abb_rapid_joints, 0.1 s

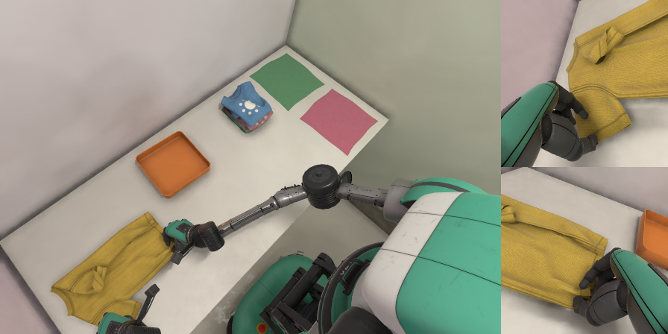R joints 62 -5 -91 61 23 -51 96, 506 211 14, -1 37 -93, 100 0 -1, 4, tips 16 33 123, 16 61 123, 7 43 70, -10 41 62, -21 40 56. L joints 24 81 -53 107 26 -52 85, 430 443 16, -2 3 -100, -84 -54 0, 14, tips 15 -26 124, 15 -68 125, 7 -43 74, -10 -40 66, -22 -39 60. Torso joints 277. Base. Camera 243 252 992, 26 -39 -88, -72 -69 10
T_ROB_R: MoveAbsJ [62.2,-5.4,-91.4,61.5,22.8,-50.9,95.7], vmax, fine, tool0;
T_ROB_R: g_MoveTo 4.0;
T_ROB_R: Set_thumb [15.9,33.1,122.6];
T_ROB_R: Set_index [16.3,60.9,123.3];
T_ROB_R: Set_middle [6.6,43.1,69.8];
T_ROB_R: Set_ring [-10.0,40.7,62.1];
T_ROB_R: Set_little [-21.3,40.0,56.2];
T_ROB_L: MoveAbsJ [23.9,80.5,-52.5,107.4,26.3,-52.1,84.9], vmax, fine, tool0;
T_ROB_L: g_MoveTo 14.5;
T_ROB_L: Set_thumb [14.8,-26.1,124.2];
T_ROB_L: Set_index [14.8,-67.7,125.2];
T_ROB_L: Set_middle [6.6,-43.4,74.3];
T_ROB_L: Set_ring [-9.9,-40.0,65.6];
T_ROB_L: Set_little [-21.6,-39.3,59.6];
Set_torso [277.4];
Set_base [0.0,0.0,0.0];

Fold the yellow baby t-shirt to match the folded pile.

T_ROB_R: MoveAbsJ [62.0,-5.9,-91.4,60.6,22.9,-50.5,95.4], vmax, fine, tool0;
T_ROB_R: g_MoveTo 0.0;
T_ROB_R: Set_thumb [17.9,57.1,112.6];
T_ROB_R: Set_index [19.3,37.9,113.3];
T_ROB_R: Set_middle [6.6,43.1,66.8];
T_ROB_R: Set_ring [-9.9,40.7,59.1];
T_ROB_R: Set_little [-21.3,39.9,54.3];
T_ROB_L: MoveAbsJ [23.8,80.3,-52.7,107.1,26.1,-52.0,84.9], vmax, fine, tool0;
T_ROB_L: g_MoveTo 9.3;
T_ROB_L: Set_thumb [14.8,-30.1,124.2];
T_ROB_L: Set_index [14.8,-62.7,125.2];
T_ROB_L: Set_middle [6.7,-43.5,73.6];
T_ROB_L: Set_ring [-9.9,-40.0,65.7];
T_ROB_L: Set_little [-20.8,-39.5,59.1];
Set_base [-0.1,0.0,0.0];
